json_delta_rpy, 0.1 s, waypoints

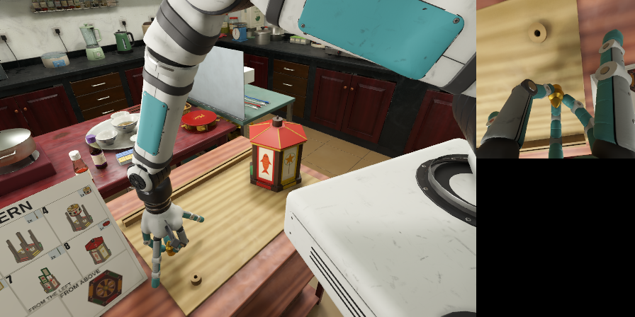R 443 379 61, 0 0 -100, 71 70 0, 20, tips 0 -17 146, 104 -34 137, 12 15 146, -10 15 146, -107 -35 135. Base. Camera -47 360 642, 77 -29 -56, -38 -93 -3

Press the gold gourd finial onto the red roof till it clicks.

{"arm": {"position": {"x": 19.6, "y": -39.2, "z": 30.1}, "rotation": {"roll": -0.1, "pitch": 0.1, "yaw": -0.1}, "grip": 0.04, "thumb": {"thumb_x": 0.0, "thumb_y": 24.2, "thumb_z": -16.9}, "index": {"index_x": -2.7, "index_y": 0.9, "index_z": 1.8}, "middle": {"middle_x": -13.4, "middle_y": -17.6, "middle_z": -13.8}, "ring": {"ring_x": 13.1, "ring_y": -19.4, "ring_z": -14.2}, "little": {"little_x": 5.5, "little_y": 2.0, "little_z": 4.5}}, "base": {"forward": -0.4, "left": 0.0, "turn_left": 0.0}}
